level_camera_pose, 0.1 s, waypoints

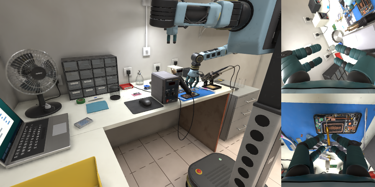R 397 390 1079, -5 99 9, -89 0 -46, 16, tips 19 -16 131, 19 16 131, -19 16 131, -19 -16 131. L 203 45 1016, 12 72 68, -12 69 -71, 28, tips 19 22 109, 19 -22 109, -19 -22 109, -19 22 109. Base. Camera 1214, -1 39 92, 100 2 0
R599597520495599509411500454016t500500500i500500500m500500500r500500500 L551511504512572568488569429028t500500500i500500500m500500500r500500500 B500500500

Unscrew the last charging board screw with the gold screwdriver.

R599598520495599509411500454016t500501500i500500499m500500499r500500499 L551511504512573567488568428028
